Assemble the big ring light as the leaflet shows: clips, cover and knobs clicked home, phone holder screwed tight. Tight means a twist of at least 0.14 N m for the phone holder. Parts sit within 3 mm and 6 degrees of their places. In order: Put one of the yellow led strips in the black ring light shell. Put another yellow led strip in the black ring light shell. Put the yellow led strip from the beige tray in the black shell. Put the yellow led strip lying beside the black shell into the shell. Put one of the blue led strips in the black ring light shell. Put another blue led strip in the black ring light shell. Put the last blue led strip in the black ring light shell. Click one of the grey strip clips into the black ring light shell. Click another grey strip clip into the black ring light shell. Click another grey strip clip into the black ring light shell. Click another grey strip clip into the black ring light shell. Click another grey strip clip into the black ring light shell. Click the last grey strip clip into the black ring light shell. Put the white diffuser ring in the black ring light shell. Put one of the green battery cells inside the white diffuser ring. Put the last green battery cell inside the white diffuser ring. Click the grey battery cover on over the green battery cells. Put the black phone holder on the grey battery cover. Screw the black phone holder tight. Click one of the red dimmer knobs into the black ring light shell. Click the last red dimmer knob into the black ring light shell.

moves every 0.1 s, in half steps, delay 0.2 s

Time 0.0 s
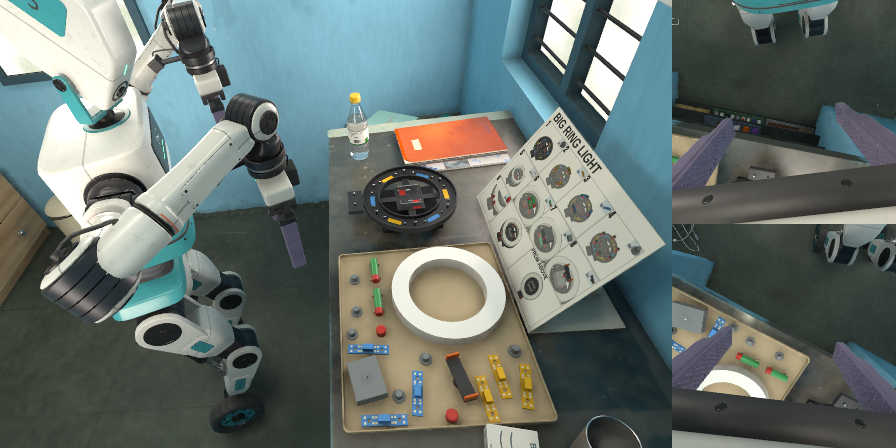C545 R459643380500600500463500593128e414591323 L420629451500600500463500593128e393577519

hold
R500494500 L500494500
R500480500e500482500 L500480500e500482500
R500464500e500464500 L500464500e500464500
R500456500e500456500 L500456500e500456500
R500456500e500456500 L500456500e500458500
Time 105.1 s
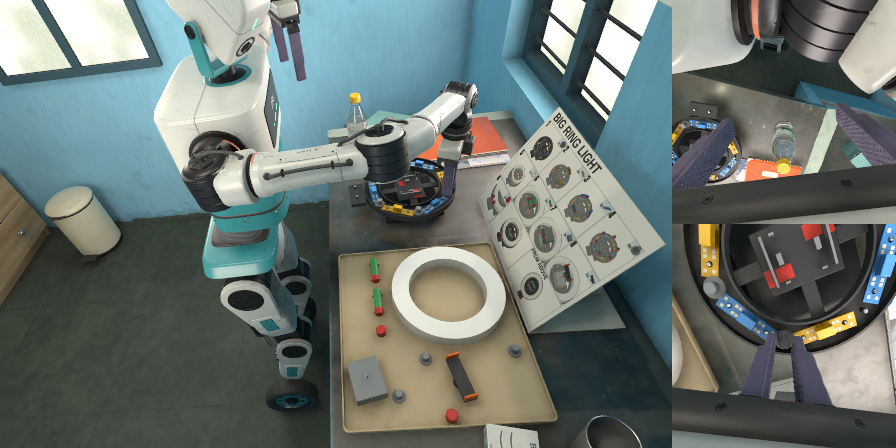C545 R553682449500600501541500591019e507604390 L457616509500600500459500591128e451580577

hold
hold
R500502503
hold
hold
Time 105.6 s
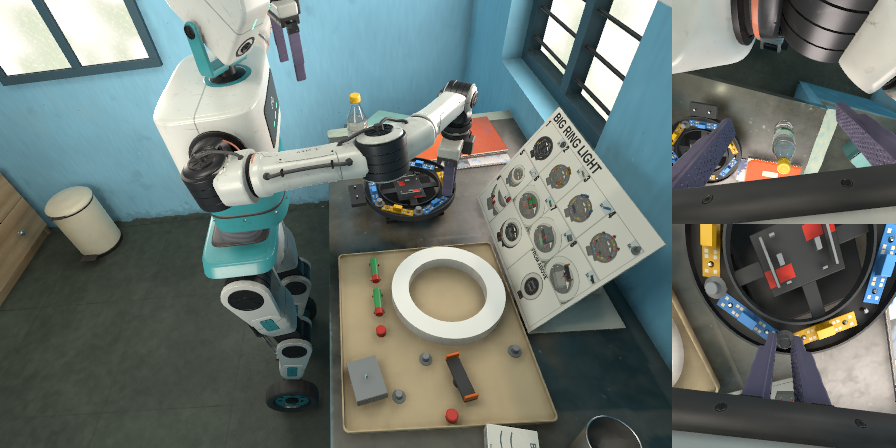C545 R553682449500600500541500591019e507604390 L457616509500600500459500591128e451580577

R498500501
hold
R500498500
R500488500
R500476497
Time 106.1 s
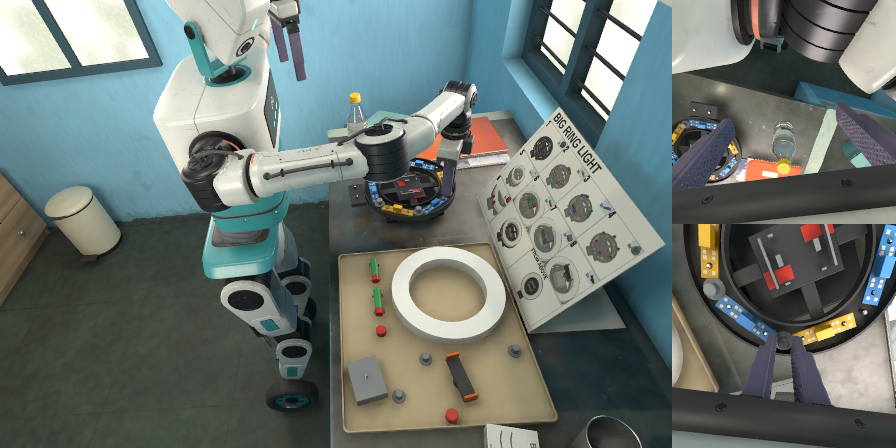C545 R553682449500600500541500591019e507604390 L457616509500600500459500591128e451580577

R502470489
R502472474
R506484442e494482453
R511496414
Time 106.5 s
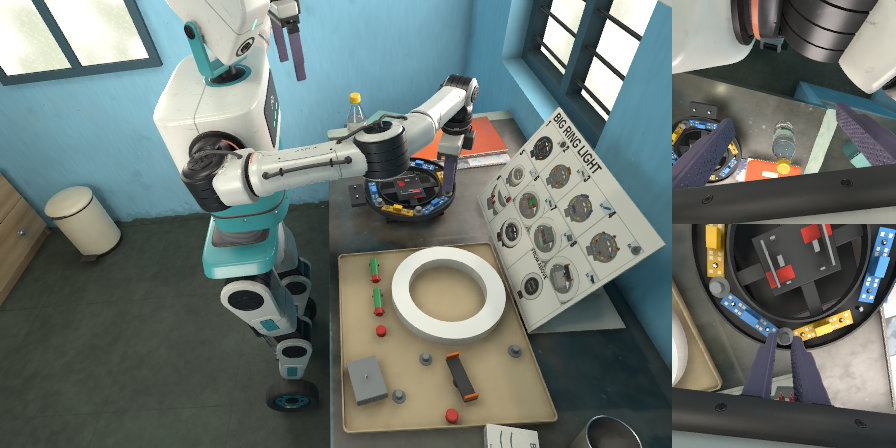C545 R553678448500600500541500591019e507602389 L457616509500600500459500591128e451580577

R513506393
R514512380
R514514378
R514514380
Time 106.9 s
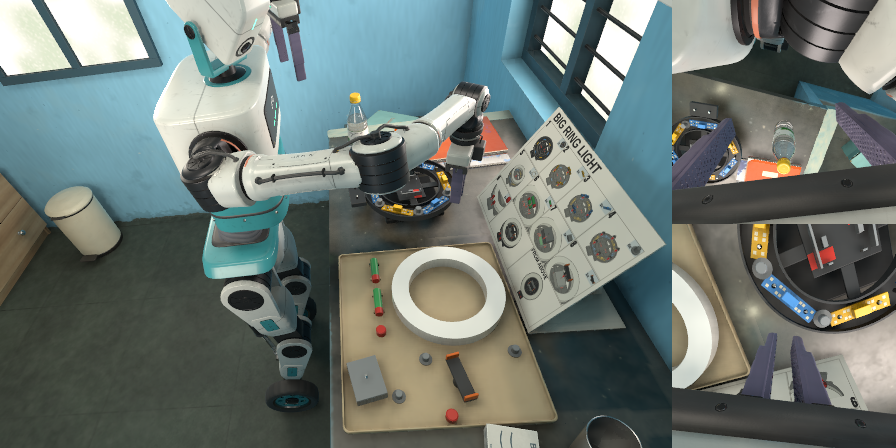C545 R555676431500600501541500591019e505600375 L457616509500600500459500591128e451580577

R514514380
R513514379
R514514378e474504450
R515512379
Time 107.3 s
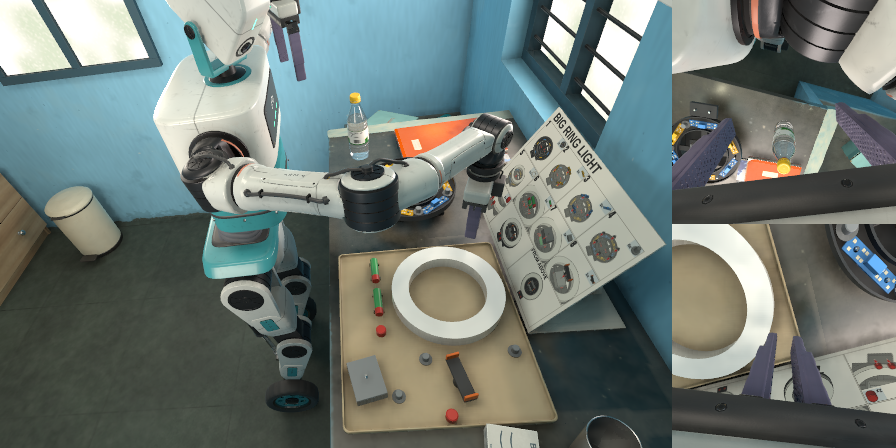C545 R558679404500600501541499591019e500602358 L457616509500600500459500591128e451580577

R515512379
R513514379
R514512380
R515514382
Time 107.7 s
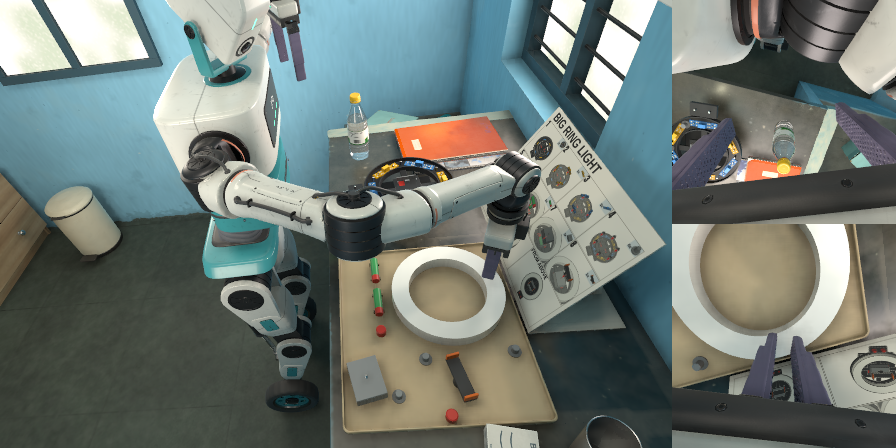C545 R562682378499600501540499591019e494604347 L457616509500600500459500591128e451580577

R513518393497500500500
R510520410
R508522438
R506522464
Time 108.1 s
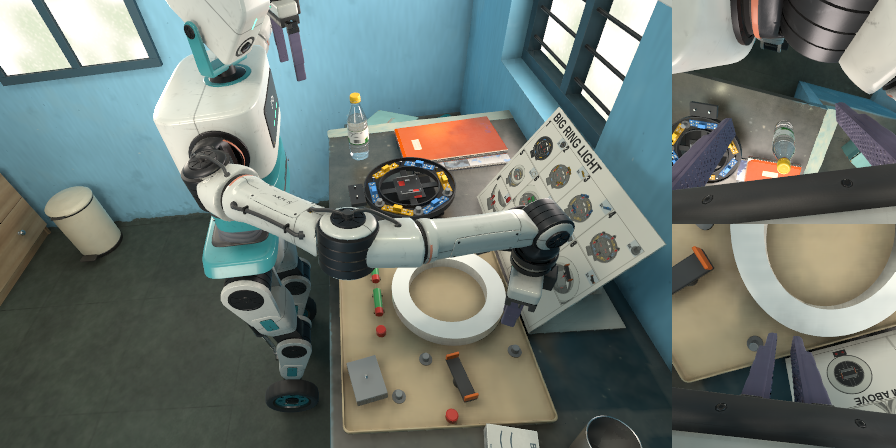C545 R565685352499600501541500591019e491608343 L457616509500600500459500591128e451580577

R504514485
hold
R500500500
hold
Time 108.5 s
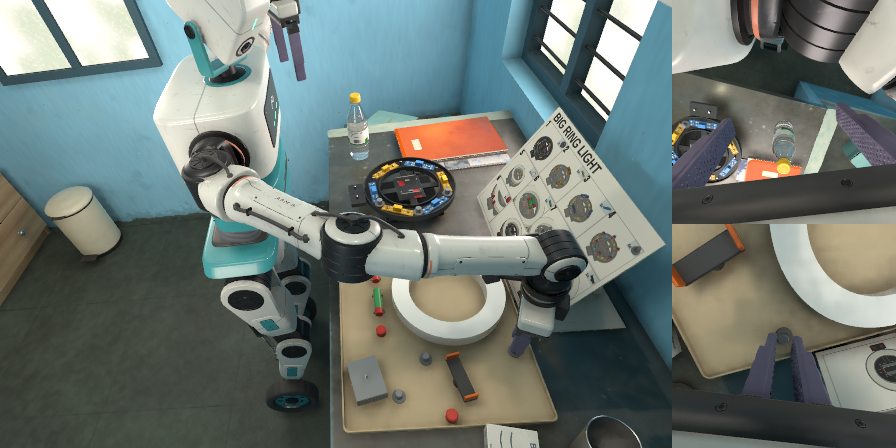C545 R566689343499600500540500591019e492611345 L457616509500600500459500591128e451580577

R500502500
R502512499
R502522499
R500522500
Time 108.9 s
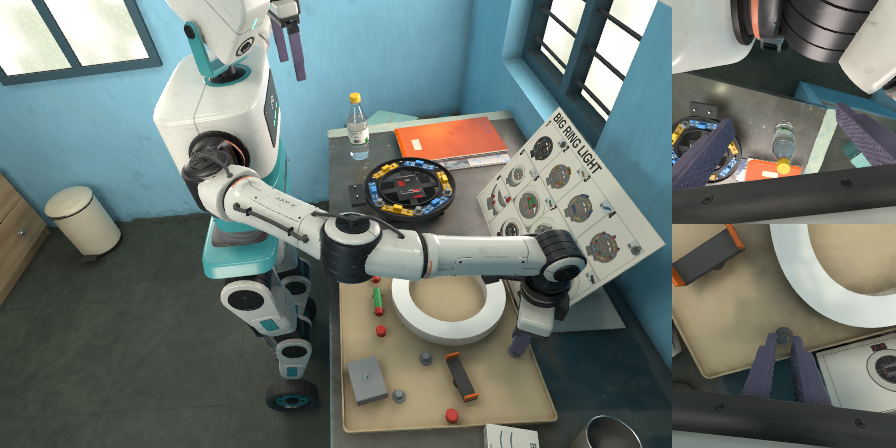C545 R566690343500600500541500591019e492611344 L457616509500600500459500591128e451580577

R500518500
R500512500
hold
hold
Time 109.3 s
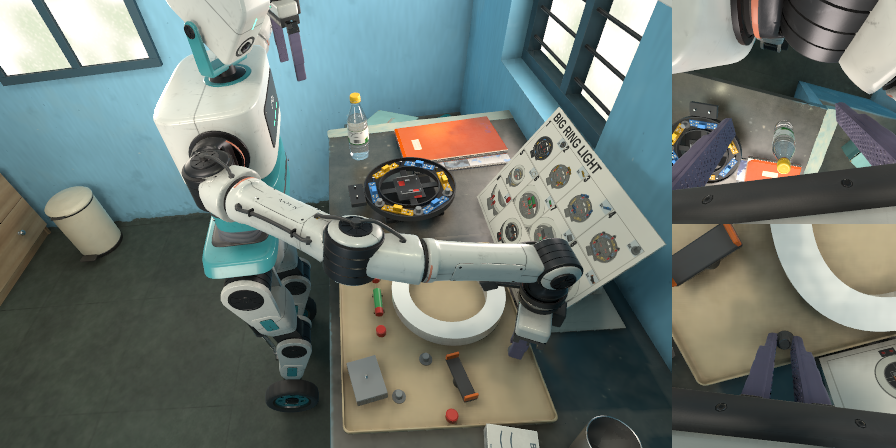C545 R566694342499600500541500591019e492613345 L457616509500600500459500591128e451580577

R500498500500500500481
hold
R500500500
hold
hold
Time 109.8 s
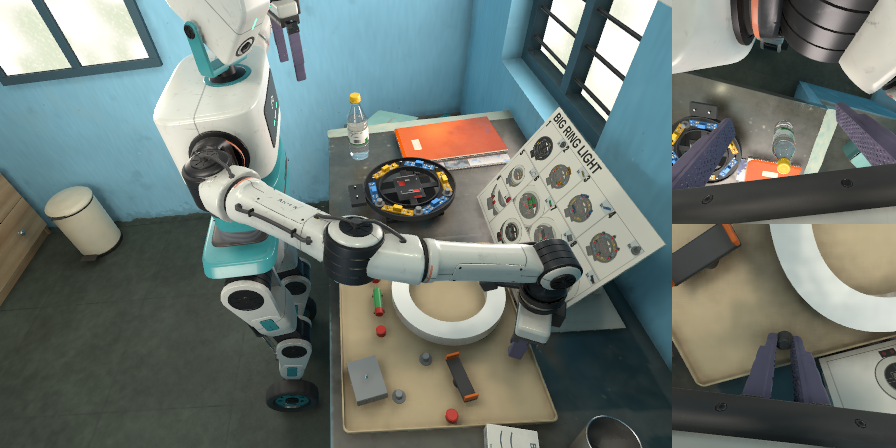C545 R566694342500600500541500591013e492613345 L457616509500600500459500591128e451580577

hold
R498478501
R497452507
R486434532
R471430560e473452472
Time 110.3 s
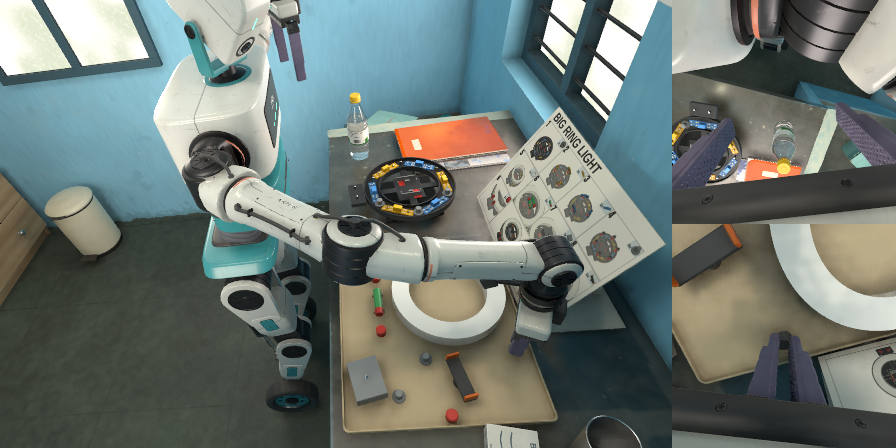C545 R566691343500600500541500591013e492612345 L457616509500600500459500591128e451580577

R457450589
R446476611
R443490621
R443492621
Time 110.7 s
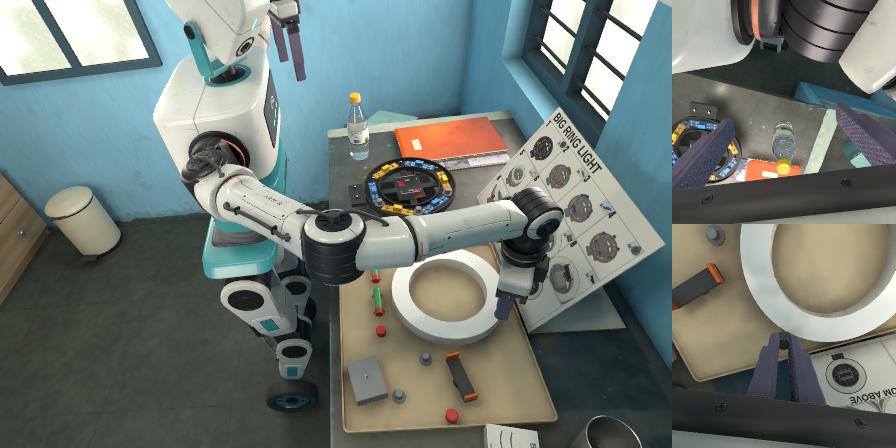C545 R559679358500600499541501591013e487604339 L457616509500600500459500591128e451580577

R442494623e508486511
R442496623e518486522
R442496623e522486528
R442494623e528486537
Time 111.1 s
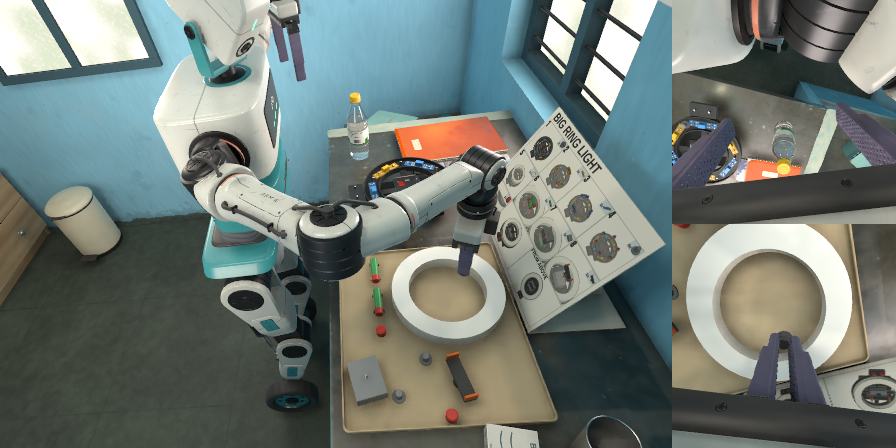C545 R546677384500600499541501591013e486601339 L457616509500600500459500591128e451580577

R442494623e532486546
R444494622e535488554
R443494621e538488564
R443496621e537486574
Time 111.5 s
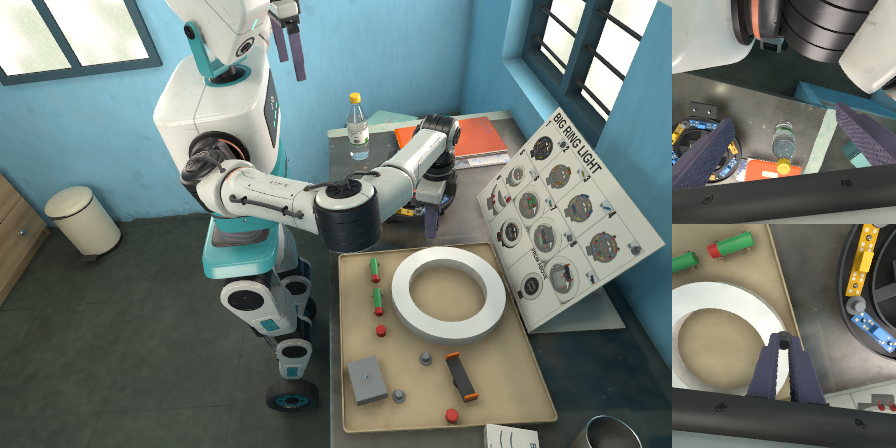C545 R533676411500600499541501591013e492597347 L457616509500600500459500591128e451580577

R443496621
R443494621
R443492621
R445494620
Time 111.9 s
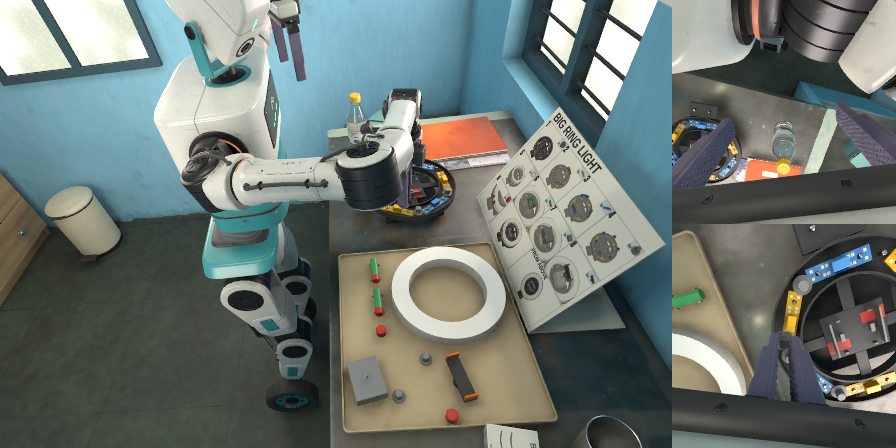C545 R520675437500600499541501591013e501594364 L457616509500600500459500591128e451580577

R448500610e513494598
R453504597e506498589
R468512569e502504565
R481518543
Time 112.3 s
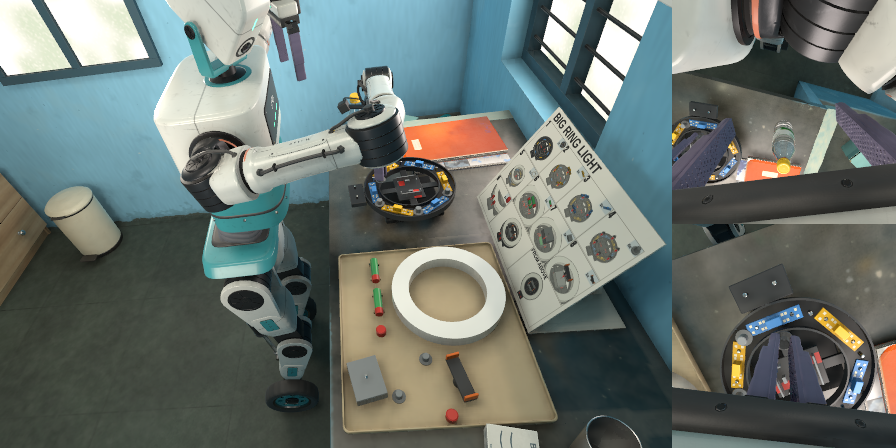C545 R508674462500600499541501591013e505593387 L457616509500600500459500591128e451580577

R493512517
hold
R500500500
hold
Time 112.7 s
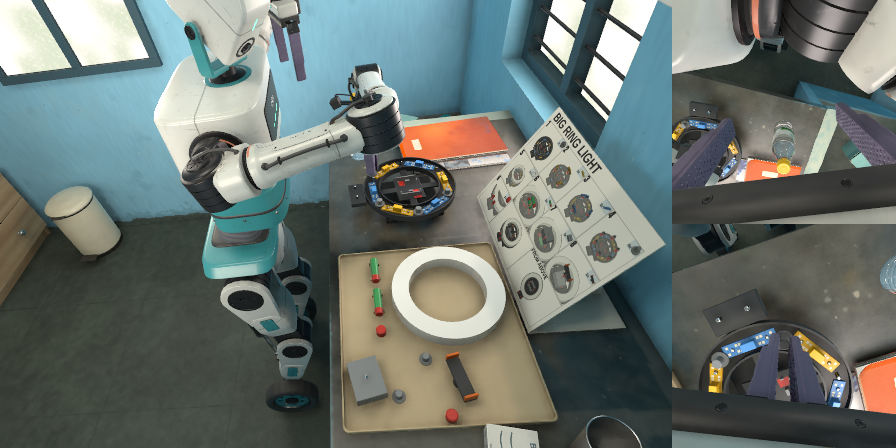C545 R505677470500600499541501591013e505594397 L457616509500600500459500591128e451580577

R500502500
R502510499
R503520500
R501522502
R500520500
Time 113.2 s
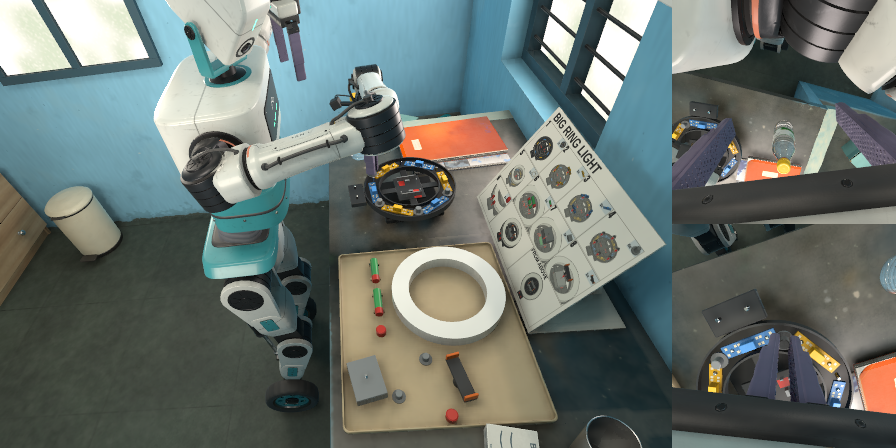C545 R505678470500600500541500591013e506595397 L457616509500600500459500591128e451580577

R500518500
R500516500
R500510500
R499510498500500500500
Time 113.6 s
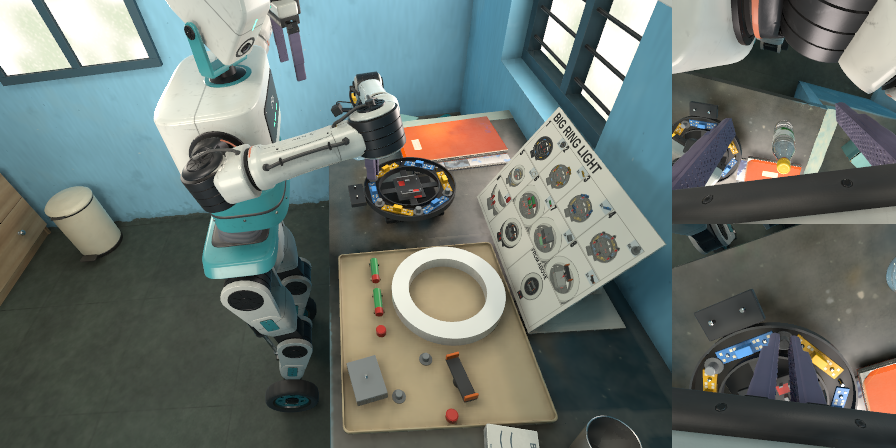C545 R505682471500600500541500591013e506597398 L457616509500600500459500591128e451580577

hold
hold
R499504498
R500500500
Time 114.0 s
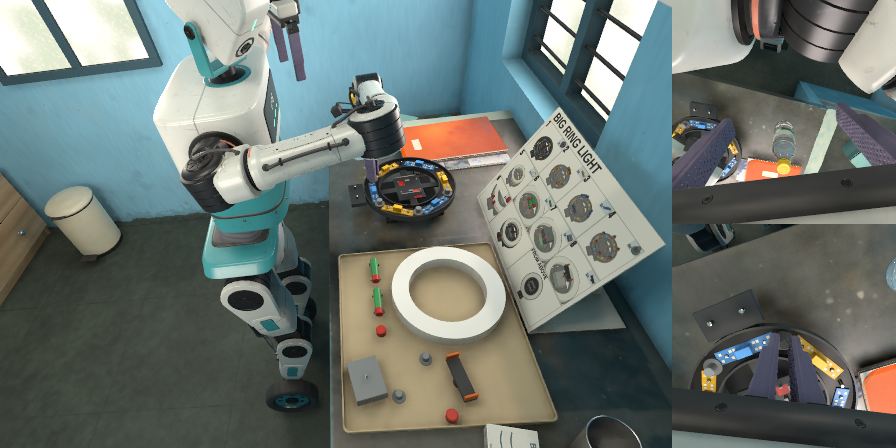C545 R505682471500600500541500591013e506597398 L457616509500600500459500591128e451580577

R500498500
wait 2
R499498498500500500515
R499498498500500500506
hold
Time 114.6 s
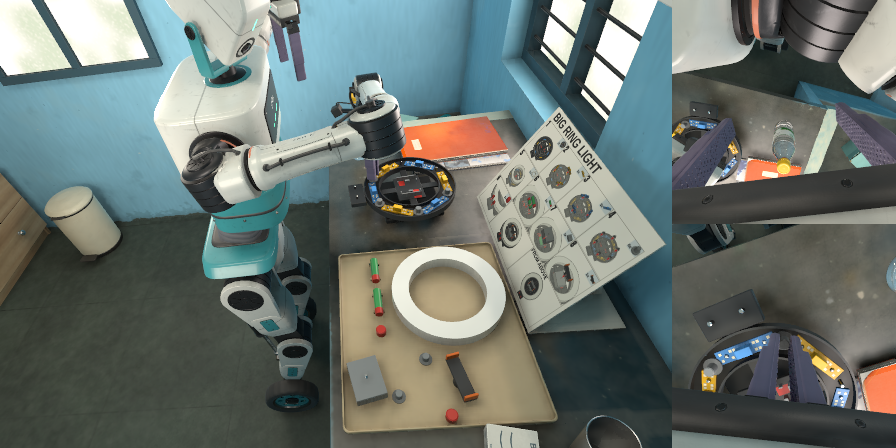C545 R505682471500600500541500591013e506597398 L457616509500600500459500591128e451580577

hold
R500498500
hold
hold
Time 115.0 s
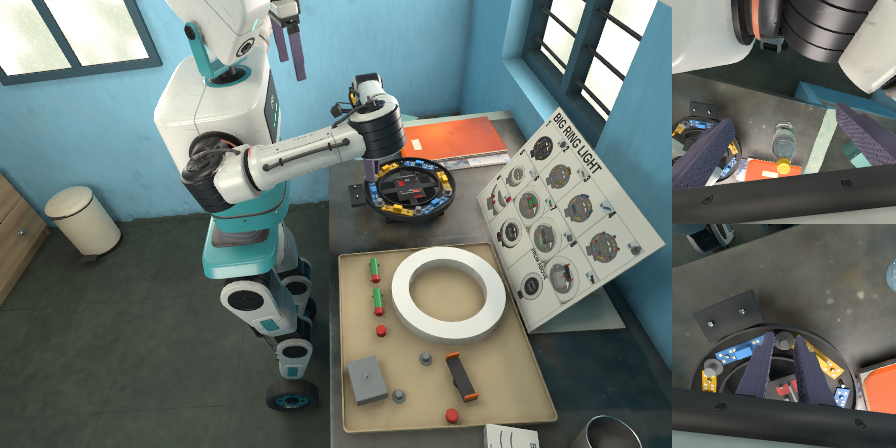C545 R505682471500600500541500591018e506597397 L457616509500600500459500591128e451580577

hold
R500488500
R500476497
R502470486500502500500
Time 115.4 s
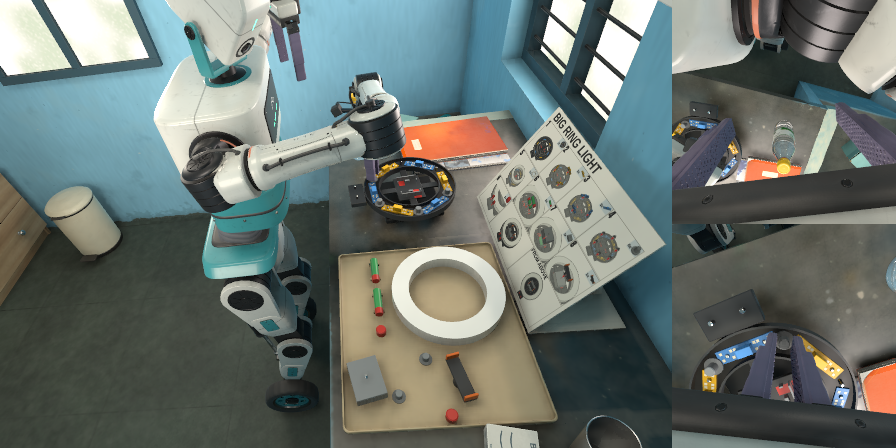C545 R505682471500600500541500591019e506597397 L457616509500600500459500591128e451580577

R504472471500506500500
R508482435500524500500
R513494403500544500500
R515506382498556501500e483488389
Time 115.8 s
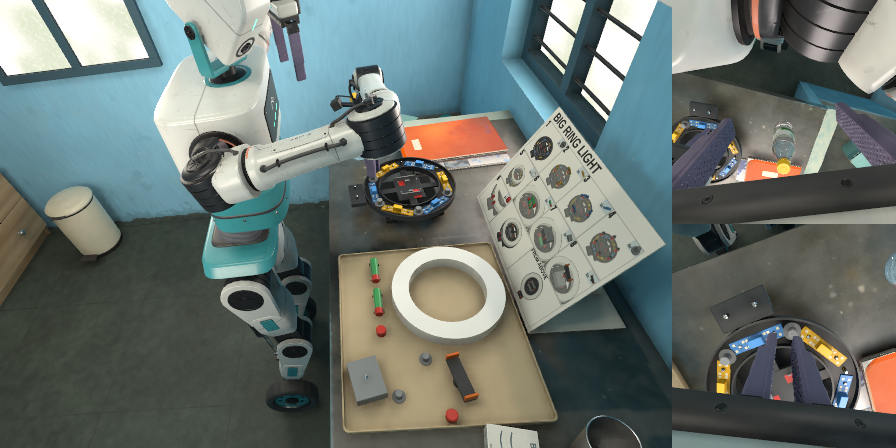C545 R505675466500600500545500590019e506594394 L457616509500600500459500591128e451580577

R516512374498560501500e473490385
R515512372498562501500
R514512370498562501500
R516512369498560501500
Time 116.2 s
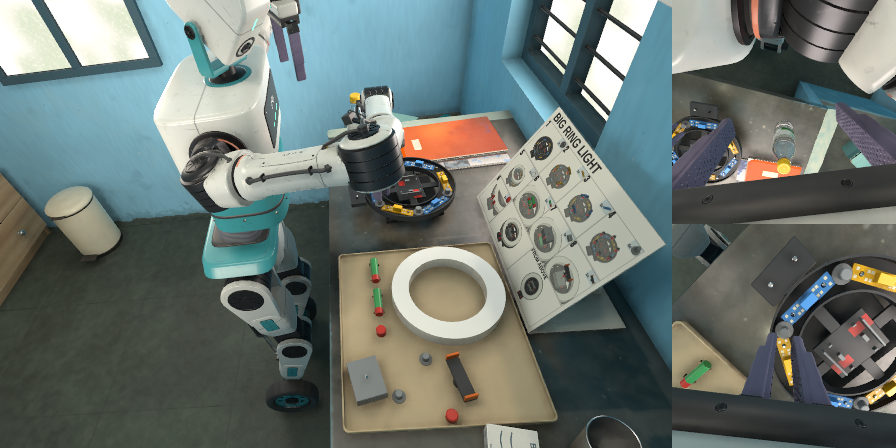C545 R509677440500600501578499563019e502591370 L457616509500600500459500591128e451580577

R516512369498560501500
R517512371498562501500e428512404
R517512371498562501500e423512415
R517510371497560500500
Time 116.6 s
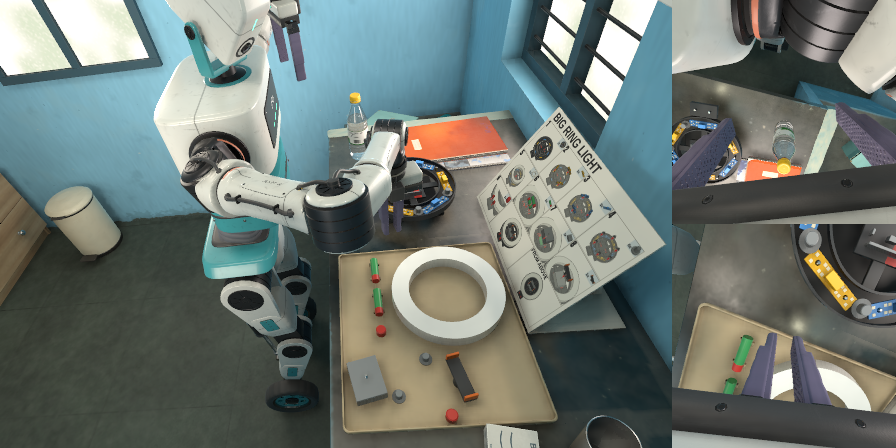C545 R513679411500600501598500521019e490594345 L457616509500600500459500591128e451580577

R517512371497560500500
R517512371498562501500
R516512369498562501500
R517512371497560500500
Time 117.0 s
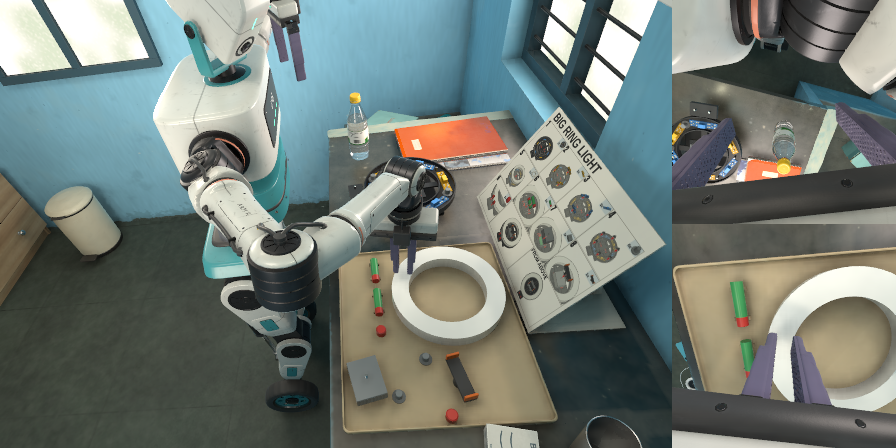C545 R516682383500600501597500474019e472599327 L457616509500600500459500591128e451580577

R516512374497560500500
R515514382497556500500
R514518398497548500500
R510524427497532500500
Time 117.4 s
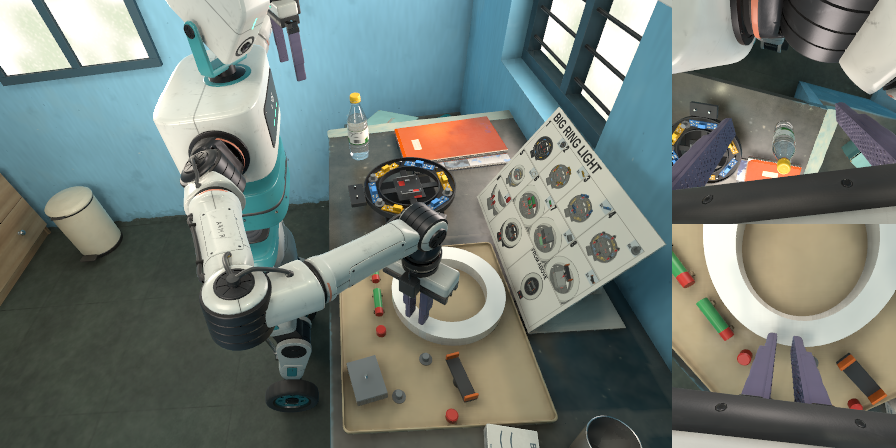C545 R520685355500600501574501433019e456605319 L457616509500600500459500591128e451580577

R507524458499516498500
R503514483
R501504494
hold
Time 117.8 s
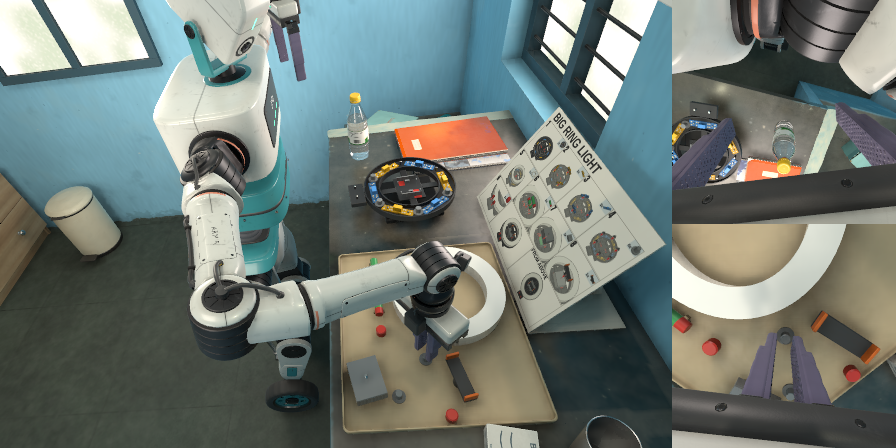C545 R522689341500600501559500419019e452608317 L457616509500600500459500591128e451580577

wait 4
R501498502
hold
hold
hold
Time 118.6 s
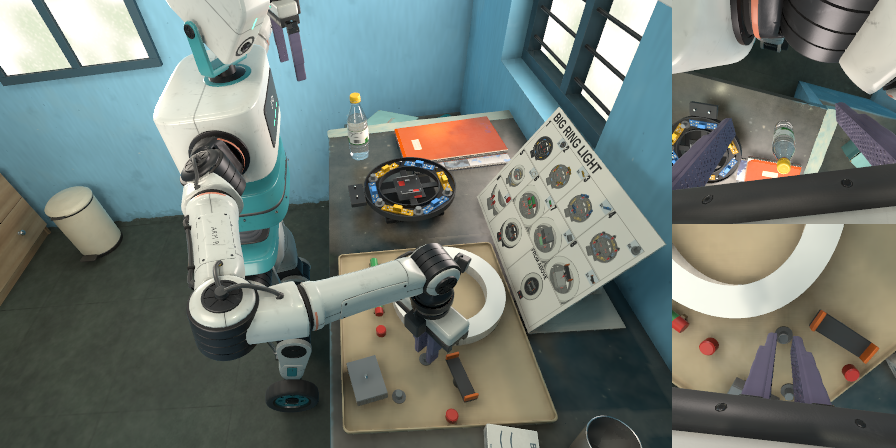C545 R522689341500600500559500419019e452608317 L457616509500600500459500591128e451580577

R500512500e508492504
R500522500e510494503
R502522499500500500500
R500520500
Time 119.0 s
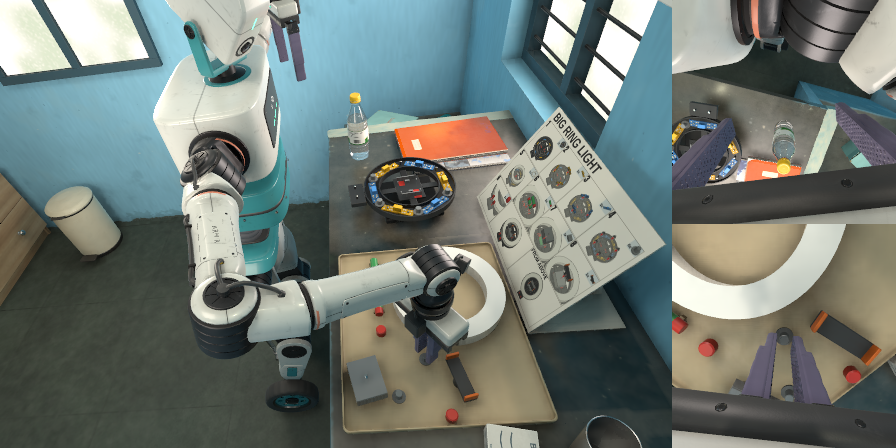C545 R522691341500600500559500419019e452607317 L457616509500600500459500591128e451580577

R500512500
hold
hold
R500500500500500500481
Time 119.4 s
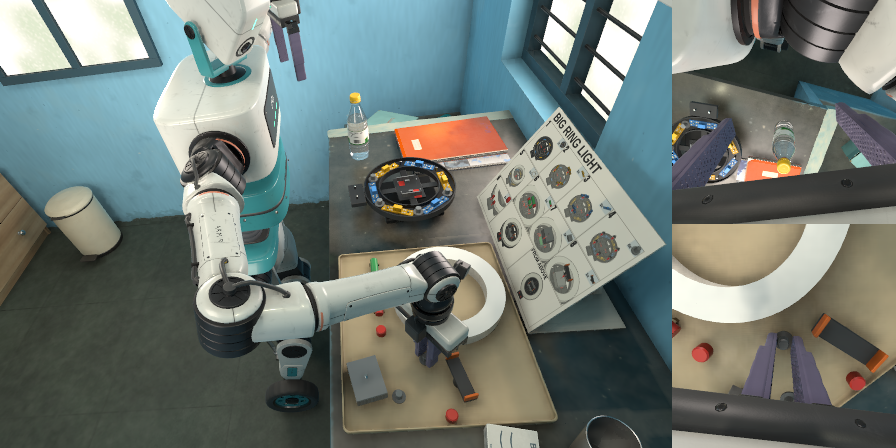C545 R522695341500600500559500419019e453607317 L457616509500600500459500591128e451580577

hold
hold
hold
hold
hold
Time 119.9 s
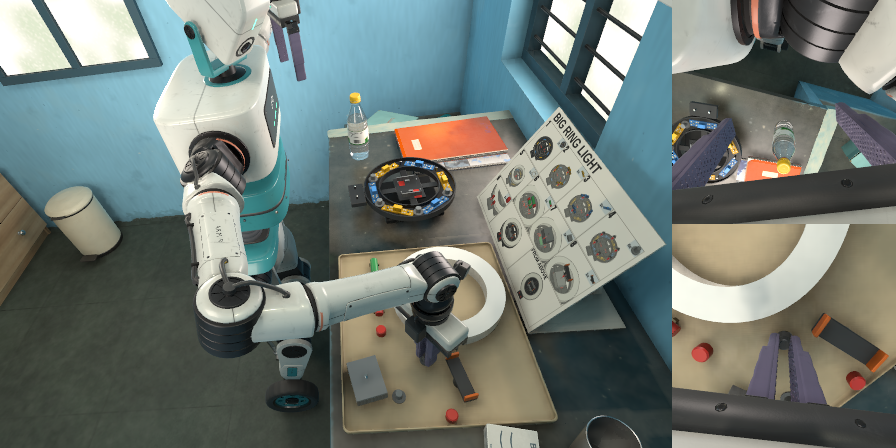C545 R522694341500600500559500419013e453607317 L457616509500600500459500591128e451580577

R501478502
R503454508
R506436533
R513430560
R520448591
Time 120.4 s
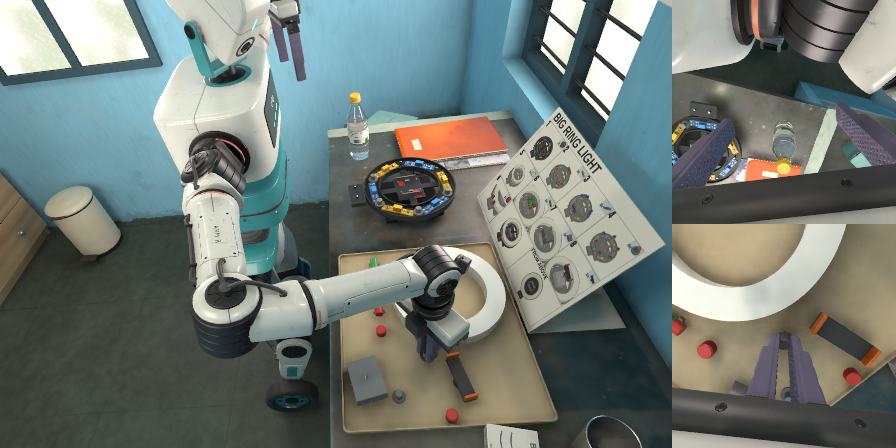C545 R522690341500600500559500419013e452607317 L457616509500600500459500591128e451580577

R526474616
R527490625e583464545
R528494627
R528492627
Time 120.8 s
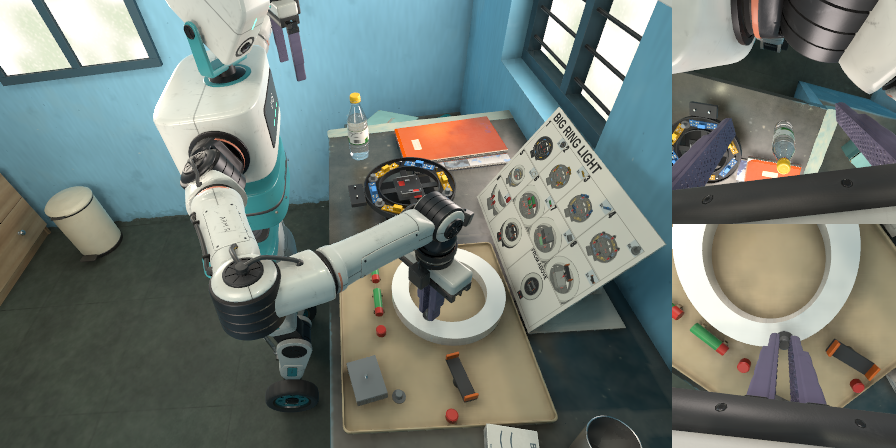C545 R526679360500600499559499419013e463602321 L457616509500600500459500591128e451580577

R526494628
R528494627e580482579
R530494626e573480586
R528494627e567486592
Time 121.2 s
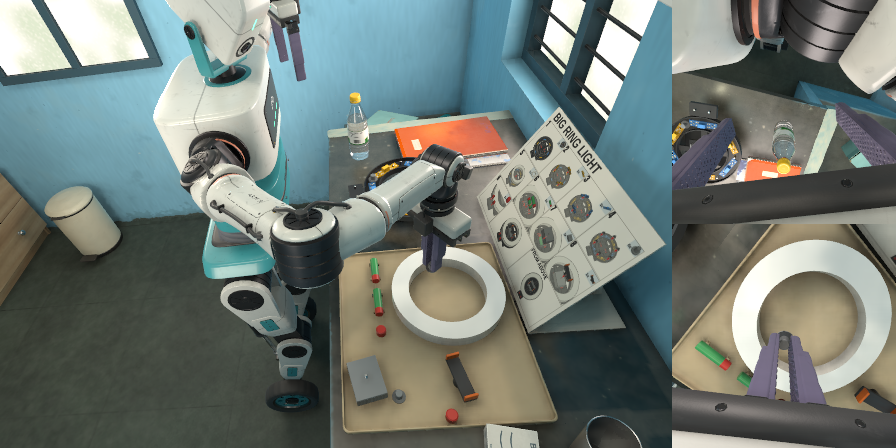C545 R532677388500600499559500419013e481596335 L457616509500600500459500591128e451580577

R528494627e561494597
R527494625e552496603
R527494625
R528492627
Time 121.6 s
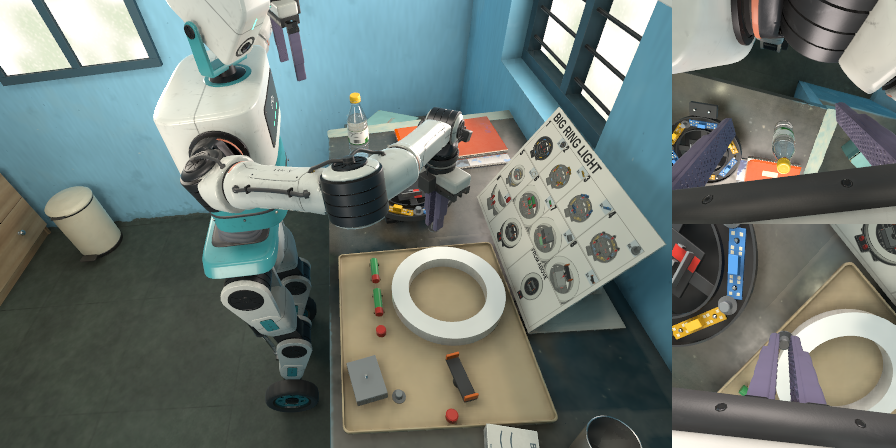C545 R538676416500600499559500419013e497592356 L457616509500600500459500591128e451580577

R528494627
R530494626
R528494624
R526498614
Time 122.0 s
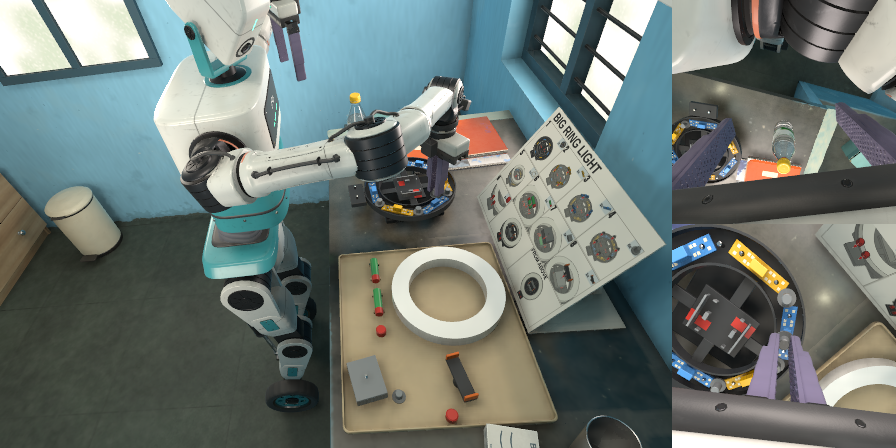C545 R544674444499600499559500419013e505594382 L457616509500600500459500591128e451580577

R523504599
R519512569
R513518540
R509514516
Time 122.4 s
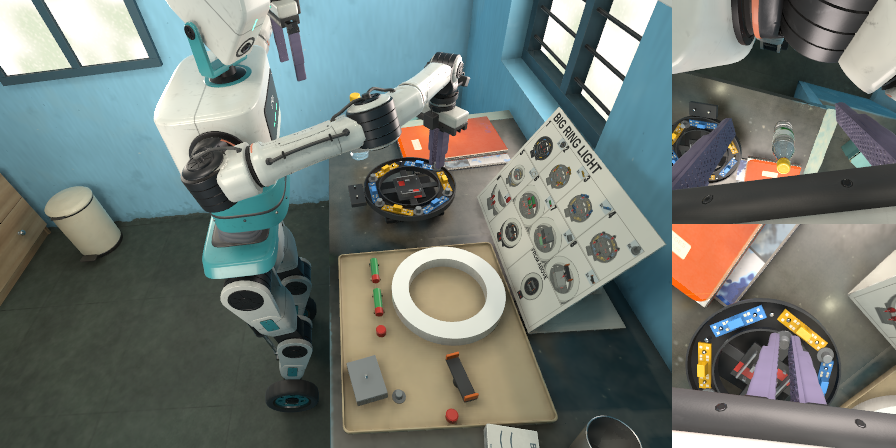C545 R548674470499600500559500419013e504600410 L457616509500600500459500591128e451580577

hold
hold
hold
hold
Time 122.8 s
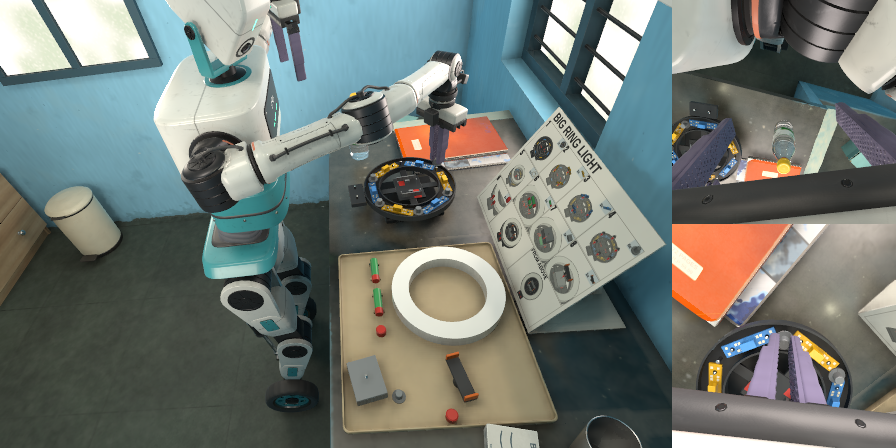C545 R550677475500600500559500419013e503603418 L457616509500600500459500591128e451580577

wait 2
R500500497
hold
R500500500
hold
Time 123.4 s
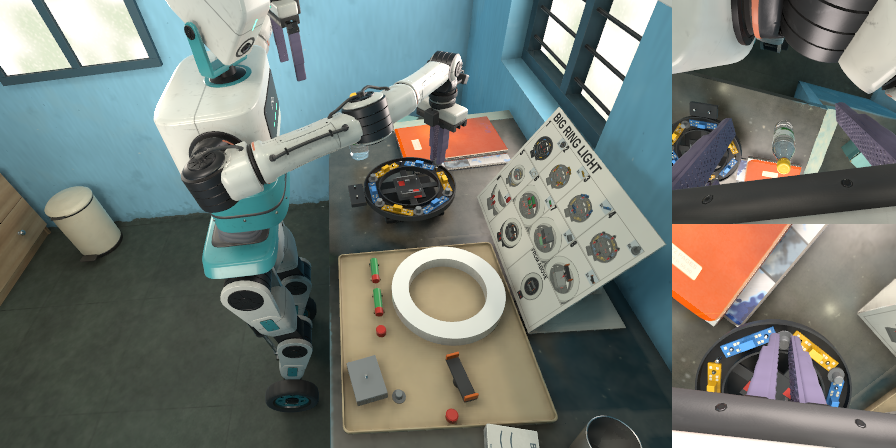C545 R550677475500600500559500419013e503603417 L457616509500600500459500591128e451580577

R498502501
R498510501
R498520501500502500500
R500522503
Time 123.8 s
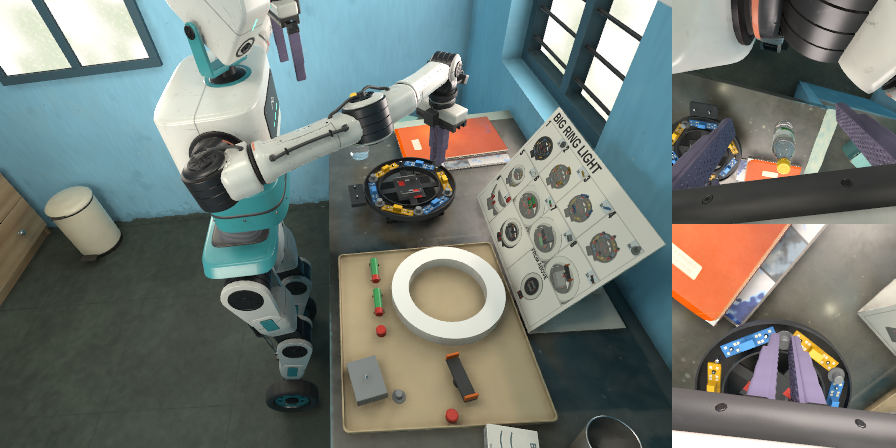C545 R550677475500600500559500419013e503603417 L457616509500600500459500591128e451580577

R501520502
R500518500
R500516500
R500510500
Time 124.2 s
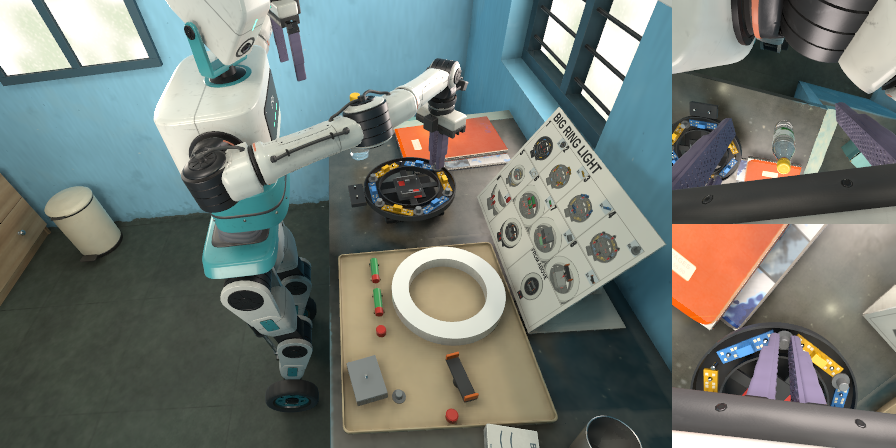C545 R550682475500600500558500419013e503605418 L457616509500600500459500591128e451580577

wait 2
R500504500
R500500500
R500498500
hold
